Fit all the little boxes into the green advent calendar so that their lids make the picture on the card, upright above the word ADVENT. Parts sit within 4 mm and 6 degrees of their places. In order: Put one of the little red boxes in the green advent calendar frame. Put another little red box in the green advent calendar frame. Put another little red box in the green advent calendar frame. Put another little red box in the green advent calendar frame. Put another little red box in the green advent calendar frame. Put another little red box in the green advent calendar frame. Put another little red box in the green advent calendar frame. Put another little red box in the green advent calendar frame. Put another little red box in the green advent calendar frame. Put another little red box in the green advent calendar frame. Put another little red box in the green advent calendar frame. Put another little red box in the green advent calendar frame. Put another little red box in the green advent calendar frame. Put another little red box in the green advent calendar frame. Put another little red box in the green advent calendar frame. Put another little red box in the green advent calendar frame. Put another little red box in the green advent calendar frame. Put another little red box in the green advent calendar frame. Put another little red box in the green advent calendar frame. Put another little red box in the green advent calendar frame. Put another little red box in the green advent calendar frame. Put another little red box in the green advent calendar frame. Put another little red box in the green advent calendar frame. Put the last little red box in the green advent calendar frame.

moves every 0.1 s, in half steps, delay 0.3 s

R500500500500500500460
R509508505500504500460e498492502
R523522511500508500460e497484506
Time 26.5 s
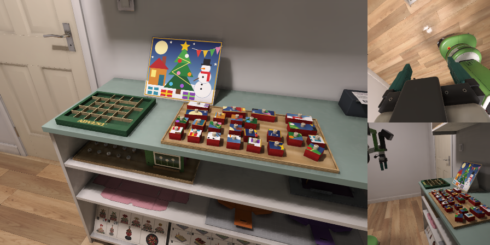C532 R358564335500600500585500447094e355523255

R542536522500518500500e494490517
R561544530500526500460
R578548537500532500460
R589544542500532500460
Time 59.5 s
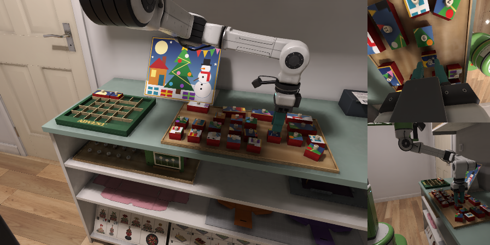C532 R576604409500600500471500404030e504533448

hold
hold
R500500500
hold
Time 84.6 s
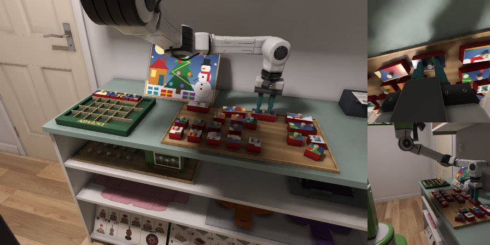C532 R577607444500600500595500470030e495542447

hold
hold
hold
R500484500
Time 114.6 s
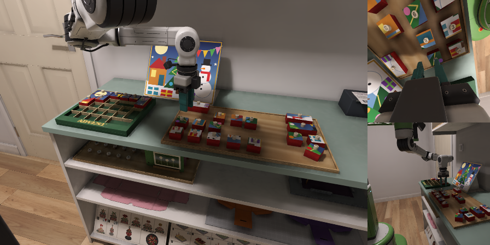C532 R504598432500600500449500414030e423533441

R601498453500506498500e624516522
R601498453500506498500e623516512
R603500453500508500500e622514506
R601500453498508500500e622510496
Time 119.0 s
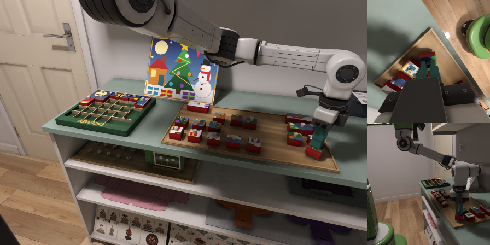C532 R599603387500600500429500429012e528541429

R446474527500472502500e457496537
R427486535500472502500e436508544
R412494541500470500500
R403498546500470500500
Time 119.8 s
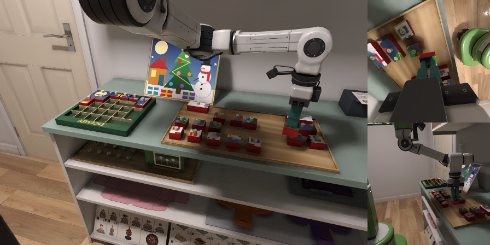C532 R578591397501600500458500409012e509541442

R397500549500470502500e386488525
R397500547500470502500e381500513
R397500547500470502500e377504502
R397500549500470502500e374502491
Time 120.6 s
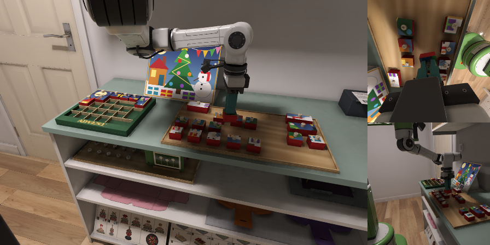C532 R535591418500600500501500400012e459542450

R399500547500472502500
R399500547500472502500
R399498547500470500500
R399498547500470500500
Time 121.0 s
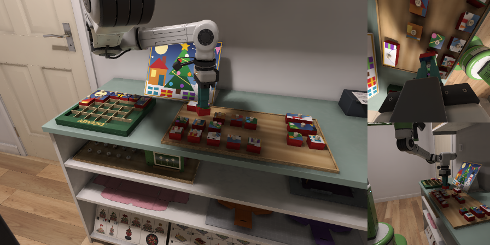C532 R513592428501600500522500403012e432540443

R399500547500470502500
R399500547500470502500e427476430
R399500547500470500500e437476431
R399500549502472500500
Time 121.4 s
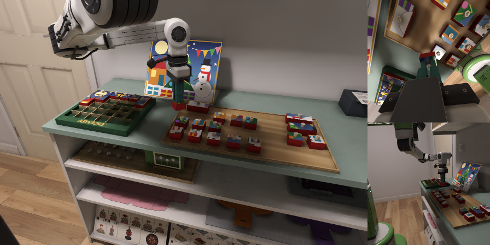C532 R491591439501600500543499410012e409537429

R399500549502472500500
R401498547500470500500
R399498547500470502500
R399500547500470502500
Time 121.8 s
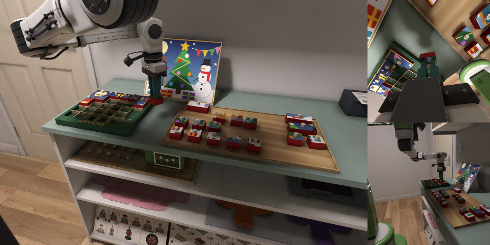C532 R470592449500600500562500421012e395532414

R399502547502470500500e480484465
R401504547502472500500
R407506544500472500500e495506479
R418508538500470500500e500516486
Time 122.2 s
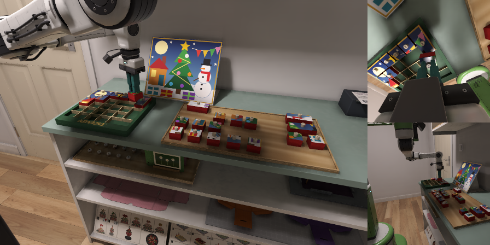C532 R448592459500600499577500437012e388530403

R438510528502470502500
R453510520502472502500
R472506514500478500500
R485506508500484500500
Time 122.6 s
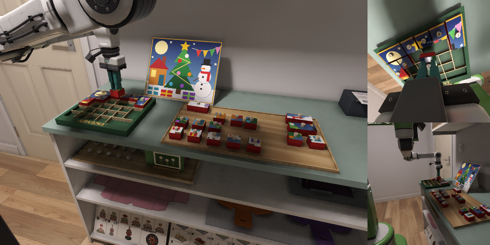C532 R428593469501600499589499455012e387531398

R496504503500490502500
hold
R500500500500500500500
hold
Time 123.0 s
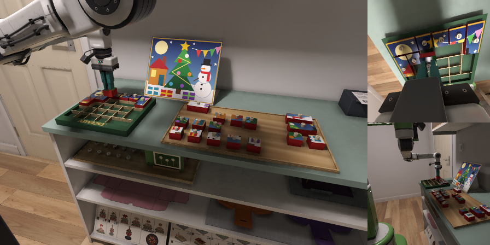C532 R421595472500600500596500471012e387532397

hold
hold
R500510498
R501520496
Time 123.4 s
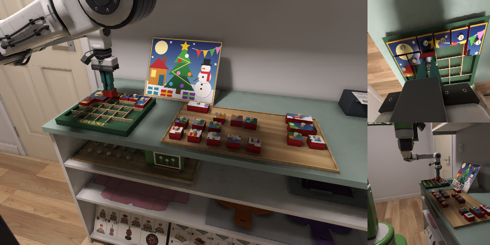C532 R421595472500600500596500472012e387532397

R501526496
R500524498
R500524500
R500522500
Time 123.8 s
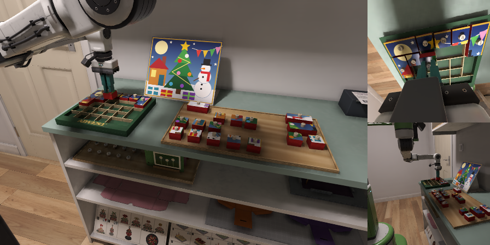C532 R421598472500600500596500472012e387533397

R500520500
R500518500
R500514500
R500508500
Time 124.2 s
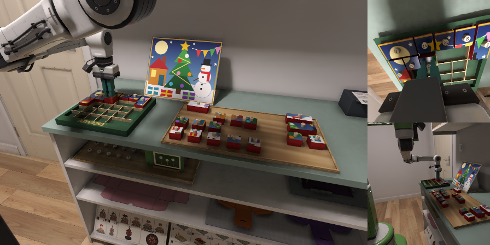C532 R421603472500600500596500472012e388536397

hold
hold
hold
R500500500500500500510
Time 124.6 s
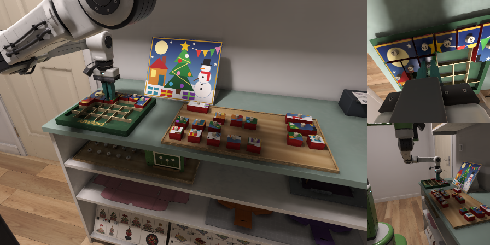C532 R421606472500600500596500472012e389538396

R500500500500500500507
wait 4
R500492500500500500511
R500478498
R508468497500498500500e494482501
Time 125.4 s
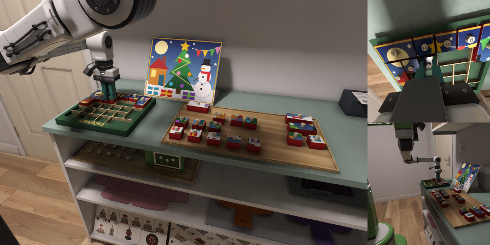C532 R421606472500600500596500472019e389538396

R525466493e495482505
R548470486e499488510
R569480479
R588488475
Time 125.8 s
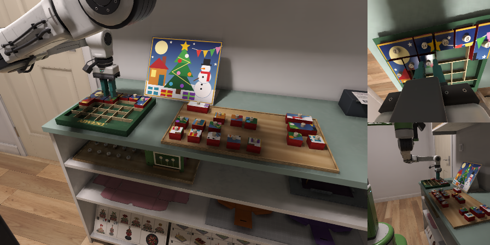C532 R422602472500600500596500473027e388536396

R603496471
R611500468500498500500e524520535
R611500468e529520542
R611498468e534522547
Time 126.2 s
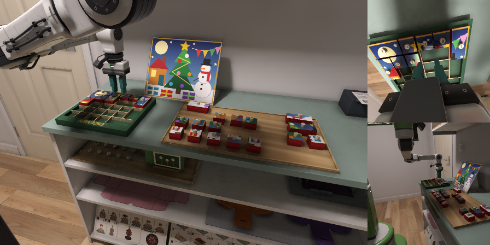C532 R435598468500600500596500473030e389536399

R609498468e542524552
R611500470e549524557
R611500470e557528558
R611500468500498498500e563526559
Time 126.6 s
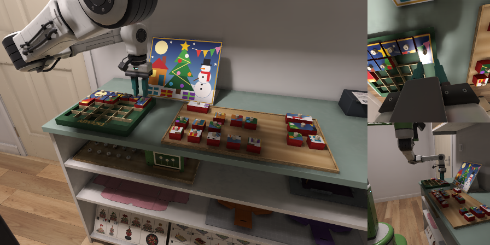C532 R459597461499600500597501474030e395540408

R609500468
R609500468e576518563
R611498468e581496573
R611498468500500500500e590492570
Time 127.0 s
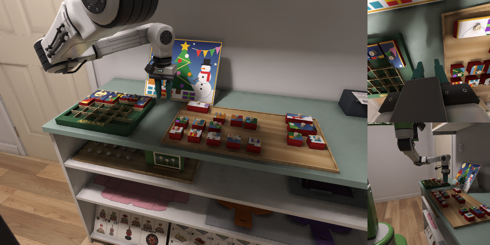C532 R483597454500600500597500475030e407546421

R609500468500498500500e597504557
R611500468e603516546
R611500470e603510542
R609500468e607486546
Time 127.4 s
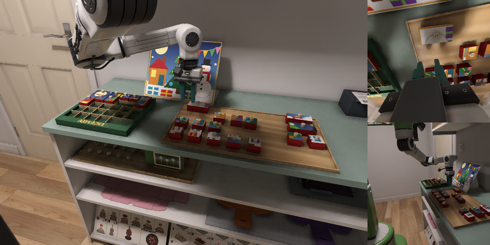C532 R506597447500600500597500475030e425547435

R609498468e610482539
R611498468500498498500e612492525
R611500468e616500511
R609500468e612498505
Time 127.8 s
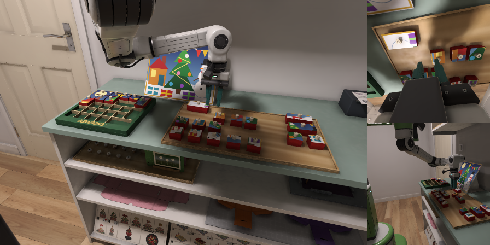C532 R530598441499600500597501476030e448547446

R609500470e611496497
R611498470e612492491
R611498470e611488484
R609500470e608486478
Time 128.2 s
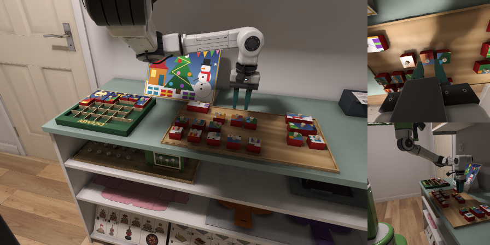C532 R554598433500600500597500477030e473546449

R609504470500498498500e607486470
R607506472e602486463
R598510475e592484462
R579512480
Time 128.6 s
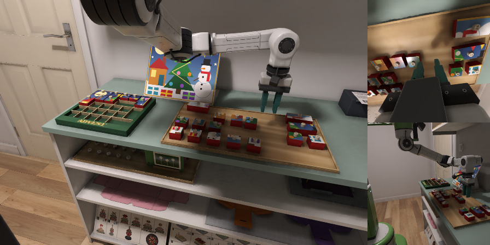C532 R577597427499600500597500477030e497544446

R560512486
R540510491502498498500
R523508495
R510506499
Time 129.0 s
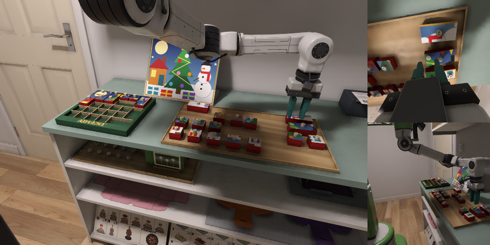C532 R598600421499600499597500478030e517540437

R504502501
hold
R500500500
hold
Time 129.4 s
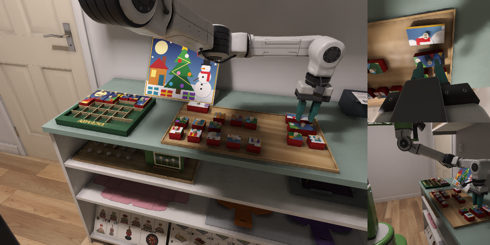C532 R604602419500600500598500479030e522540434

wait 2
R498514498
R499526494
R499524494
R500514498500500500470
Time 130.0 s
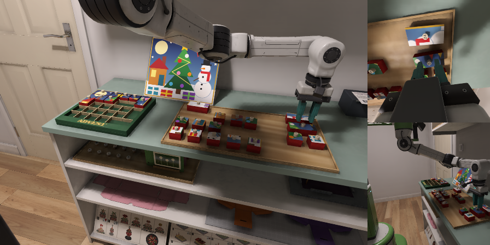C532 R604602419500600500598500479030e522540434

R500508500
hold
hold
R500500500
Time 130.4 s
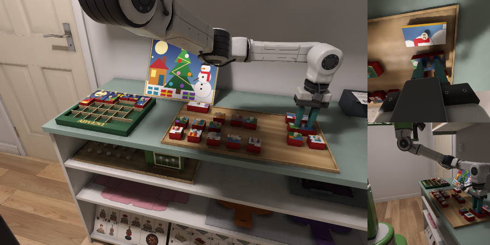C532 R604607418500600500598500479030e522542432

hold
hold
hold
hold
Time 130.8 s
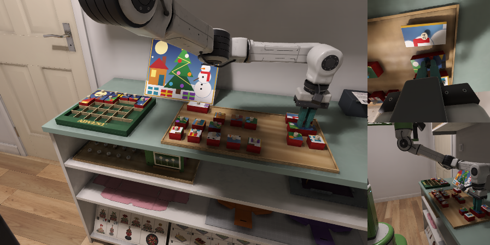C532 R604607418500600500598500479012e522543432

R500484500
R500466500
R500450500
R498446500e500472514
R483450504
R466460510
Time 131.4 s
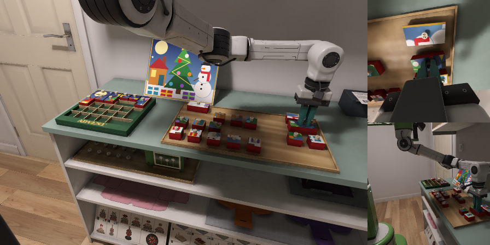C532 R604604418500600500598500479012e522541433

R443474517498502500500
R422486522
R406494528e416514539
R397498529e404512538
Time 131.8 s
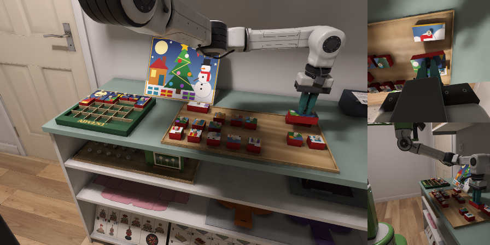C532 R600593419500600500598500479012e519537437

R391500530500502502500
R391500530
R391500532
R391500532e393508514
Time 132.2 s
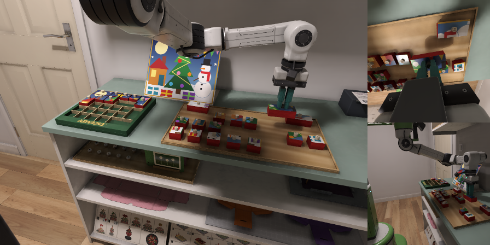C532 R582592425501600500597499478012e501541446

R391500530e394498510
R393500530500502502500e389476514
R393500532e386470507
R391500532e386482493
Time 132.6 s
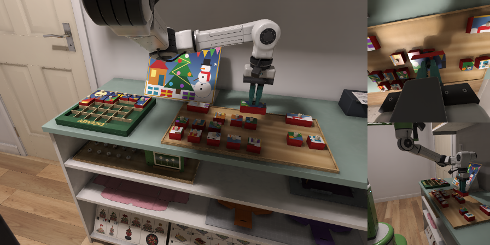C532 R559592432501600500597499477012e478544450

R391498532e386490481
R393500530e389490473
R393500530500502502500
R393500532
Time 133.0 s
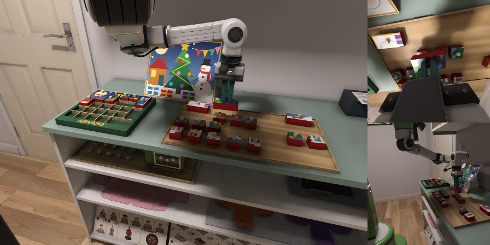C532 R536592439500600500597500476012e454540450

R393498532
R393498530e400480446
R393498530500502500500e407476443
R391500532e413476438
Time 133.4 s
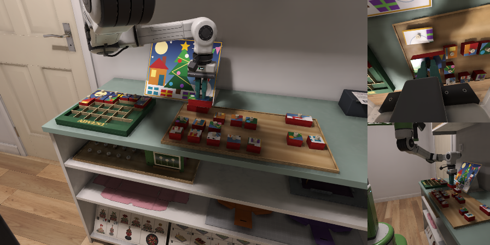C532 R512592445500600500597500475012e430538443

R393500532e422478435
R393498532e428476434
R393500530e438478435
R393500530e444478436
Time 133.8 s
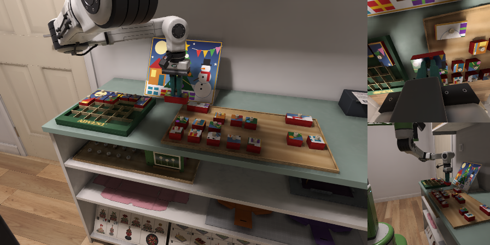C532 R489592452500600500597500474012e410534430

R393502530500502502500e454494435
R393504530
R402506527
R414508525
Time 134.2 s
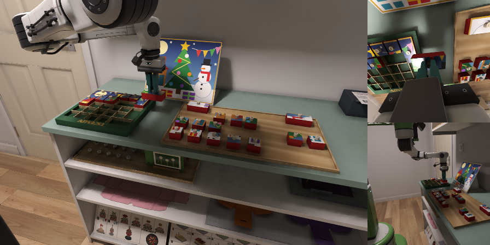C532 R466592459500600500597500474012e396529416

R433508519
R450508516500502500500
R470508510
R485506504
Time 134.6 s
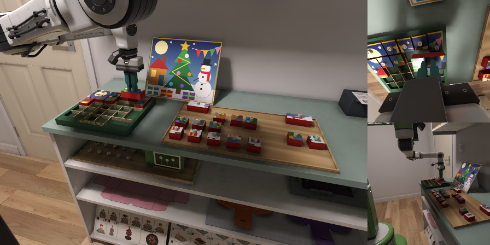C532 R445593465500600499596500473012e389529405

R494502501
R498500500
R500500500
hold
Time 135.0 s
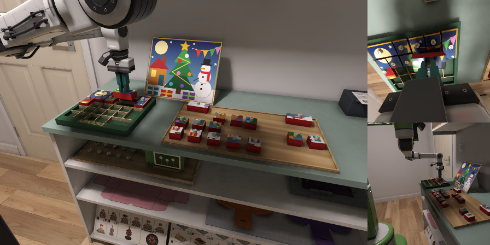C532 R438595468500600499596500472012e388529403

hold
R500502500500492500500
R500506498500486500500
R500510498500488500500
R502516498500494500500
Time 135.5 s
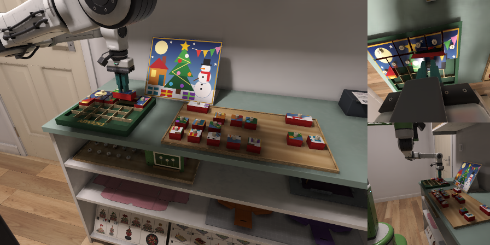C532 R438595468500600499596500472012e388529402

R502522500e500506498
R500524500
R498522500
R500522500
